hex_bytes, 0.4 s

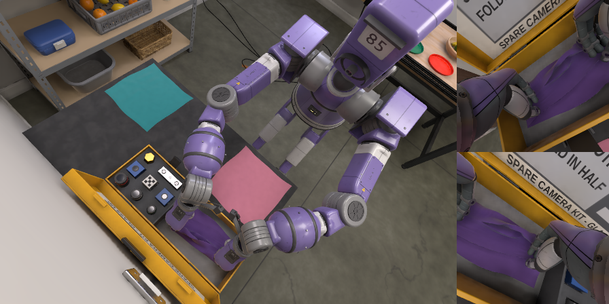R 33 837 132, 20 95 23, -63 30 -72, 8, tips 15 34 125, 21 57 124, 4 58 125, -13 60 122. L 172 837 35, 20 95 23, 62 -31 72, 8, tips 15 -35 125, 21 -58 125, 4 -58 125, -12 -60 122. Base. Camera 1663, 19 89 41, 98 -21 0

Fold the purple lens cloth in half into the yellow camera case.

7FF8557E9800800800D838008008008098168098018117FE8008008007FE7BA7E8800800800DCF8008008007FC7EF8068017EF804800800800800800800
